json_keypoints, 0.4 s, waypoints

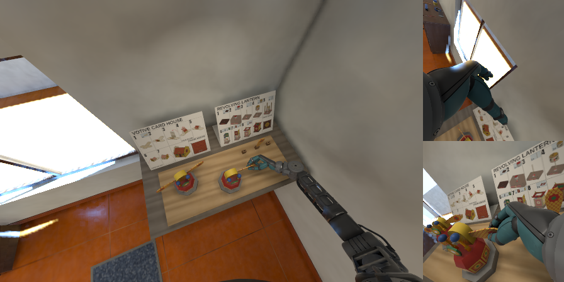R 420 -258 147, -15 85 -50, 98 18 2, 0, tips 15 39 124, 24 54 125, 6 54 125, -10 40 57. L 406 346 780, 77 -34 -54, -20 -93 31, 96, tips 15 12 123, 21 -106 124, 4 -106 125, -13 -107 122. Base. Head -9 63. Camera 222 -9 927, 45 -7 -89, -15 -99 0
{"right": {"points": [437.2, -360.0, 208.1, 409.7, -259.8, 147.3, 429.4, -256.2, 147.7], "thumb": [15.2, 38.8, 123.9], "index": [23.8, 53.5, 125.2], "middle": [6.2, 53.7, 125.0], "ring": [-9.9, 40.2, 57.0]}, "left": {"points": [313.8, 386.8, 844.8, 394.4, 291.7, 797.6, 417.5, 399.7, 762.0], "thumb": [15.0, 12.0, 123.1], "index": [21.1, -105.6, 124.2], "middle": [4.0, -106.2, 125.3], "ring": [-12.6, -106.9, 121.5]}, "base": [0.0, 0.0, 0.000], "head": [-0.149, 1.101]}

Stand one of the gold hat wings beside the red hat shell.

{"right": {"points": [437.2, -360.0, 208.0, 404.9, -260.7, 147.1, 434.1, -255.3, 147.7], "thumb": [14.9, 32.1, 124.3], "index": [24.3, 60.6, 125.5], "middle": [6.3, 60.6, 125.3], "ring": [-9.9, 40.1, 58.0]}, "base": [-0.1, 0.2, 0.000], "head": [-0.147, 1.100]}
